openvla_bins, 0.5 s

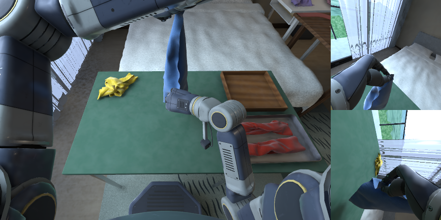R 39 -37 566, 1 -27 96, -100 -8 -2, 0, tips 15 38 125, 25 48 125, 6 53 127, -10 43 56, -22 42 51. L 33 -285 410, 36 -19 91, 88 40 -27, 0, tips 17 -38 125, 17 -51 126, 6 -45 62, -10 -43 56, -22 -42 51. Base. Head 0 57. Camera 1452, 0 -56 -83

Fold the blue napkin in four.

146 131 101 84 92 136 1 128 128 128 128 128 128 128 128 128 128 128 128 128 128 128 135 120 148 122 127 135 0 128 128 128 128 128 128 128 128 128 128 128 128 128 128 128 128 128 128 128 128
